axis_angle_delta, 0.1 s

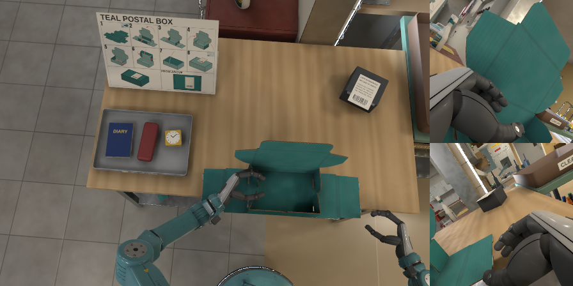R 399 -281 30, 43 85 -31, 89 -45 0, 33, tips 15 23 124, 21 71 126, 4 71 125. L 479 87 73, 3 -100 -9, -98 -1 -20, 34, tips 23 -24 124, 21 -73 125, 6 -73 125. Base. Camera 237 221 1249, 31 2 -95, 7 -100 0

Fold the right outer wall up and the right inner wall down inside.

right position: 0.1 0.1 -0.1; rotation: 0.13 0.50 0.86 0.2; gripper: 3.3; thumb: 0.0 -0.1 0.0; index: 0.0 0.0 0.0; middle: 0.0 0.0 0.0
left position: 0.0 0.1 -1.1; rotation: 0.22 0.97 0.12 0.7; gripper: 3.6; thumb: -0.8 0.1 0.0; index: 0.0 0.0 0.0; middle: -0.2 0.0 0.0
